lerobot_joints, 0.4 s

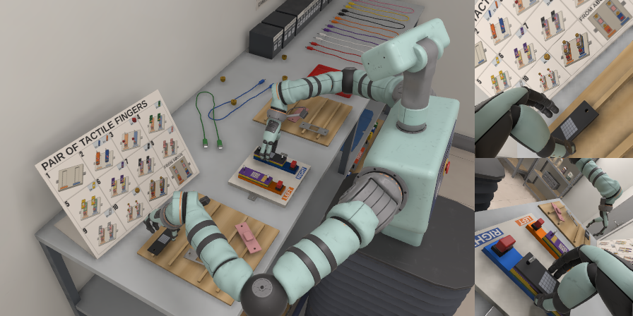R joints 61 48 -50 110 109 -77 -4, 437 -48 896, -1 4 -100, 0 100 4, 36, tips 13 15 105, 17 64 105, 3 64 106. L joints 35 79 -27 104 80 -68 53, 538 390 902, 0 -1 -100, -100 2 0, 48, tips 12 -9 105, 18 -68 105, 4 -71 105. Torso joints 215. Base. Camera 15 927 1847, 36 -64 -68, -87 -50 1
{"right_j1.pos": 61.1, "right_j2.pos": 47.8, "right_j3.pos": -49.5, "right_j4.pos": 109.5, "right_j5.pos": 109.3, "right_j6.pos": -76.6, "right_j7.pos": -4.5, "right_grip.pos": 45, "right_thumb_x.pos": 13.4, "right_thumb_y.pos": 14.9, "right_thumb_z.pos": 104.6, "right_index_x.pos": 17.5, "right_index_y.pos": 63.9, "right_index_z.pos": 105.4, "right_middle_x.pos": 3.3, "right_middle_y.pos": 64.2, "right_middle_z.pos": 105.6, "left_j1.pos": 35.5, "left_j2.pos": 78.8, "left_j3.pos": -26.8, "left_j4.pos": 104.1, "left_j5.pos": 80.4, "left_j6.pos": -68.1, "left_j7.pos": 52.6, "left_grip.pos": 59, "left_thumb_x.pos": 12.5, "left_thumb_y.pos": -8.9, "left_thumb_z.pos": 104.6, "left_index_x.pos": 18.0, "left_index_y.pos": -67.5, "left_index_z.pos": 105.3, "left_middle_x.pos": 3.5, "left_middle_y.pos": -71.2, "left_middle_z.pos": 105.2, "t1.pos": 215.4, "forward.pos": 0.0, "left.pos": 0.0, "turn_left.pos": 0.0}

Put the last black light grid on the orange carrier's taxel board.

{"right_j1.pos": 62.7, "right_j2.pos": 53.3, "right_j3.pos": -48.0, "right_j4.pos": 114.7, "right_j5.pos": 107.8, "right_j6.pos": -75.1, "right_j7.pos": 5.8, "right_grip.pos": 52, "right_thumb_x.pos": 12.4, "right_thumb_y.pos": 12.2, "right_thumb_z.pos": 104.6, "right_index_x.pos": 17.5, "right_index_y.pos": 65.5, "right_index_z.pos": 105.4, "right_middle_x.pos": 3.4, "right_middle_y.pos": 66.7, "right_middle_z.pos": 105.5, "left_j1.pos": 35.6, "left_j2.pos": 78.2, "left_j3.pos": -26.8, "left_j4.pos": 103.8, "left_j5.pos": 79.0, "left_j6.pos": -67.4, "left_j7.pos": 52.6, "left_grip.pos": 50, "left_thumb_x.pos": 12.5, "left_thumb_y.pos": -12.7, "left_thumb_z.pos": 104.5, "left_index_x.pos": 17.4, "left_index_y.pos": -65.4, "left_index_z.pos": 105.3, "left_middle_x.pos": 3.5, "left_middle_y.pos": -69.4, "left_middle_z.pos": 105.2, "t1.pos": 215.5, "forward.pos": 0.0, "left.pos": 0.0, "turn_left.pos": 0.0}
